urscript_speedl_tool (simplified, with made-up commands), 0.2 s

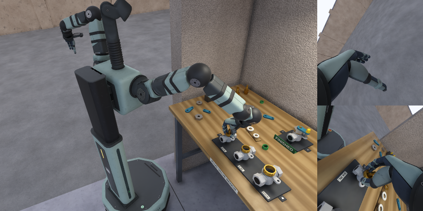R 297 724 744, 0 100 0, -38 0 92, 26, tips 13 20 104, 20 59 106, 6 60 105, -8 34 56. L -648 506 1458, -2 100 2, 42 3 -91, 81, tips 13 10 103, 18 -89 104, 3 -89 105, -11 -90 102. Base. Camera 810, -4 58 81, 100 7 0

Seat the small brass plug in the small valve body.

right: speedl(in_tool([-0.005, -0.001, 0.003, 0.00, 0.00, 0.00]), a=5)
right: rq_move(176)
right: set_thumb([0.000, 0.000, 0.000])
right: set_index([0.000, 0.000, 0.000])
right: set_middle([0.005, -0.004, 0.002])
right: set_ring([0.000, 0.000, 0.000])
left: speedl(in_tool([0.000, 0.000, 0.000, 0.00, 0.00, 0.00]), a=5)
left: rq_move(0)
left: set_thumb([0.000, 0.000, 0.000])
left: set_index([0.000, 0.000, 0.000])
left: set_middle([0.000, 0.000, 0.000])
left: set_ring([0.000, 0.000, 0.000])
set_base([0.000, 0.000, 0.00])
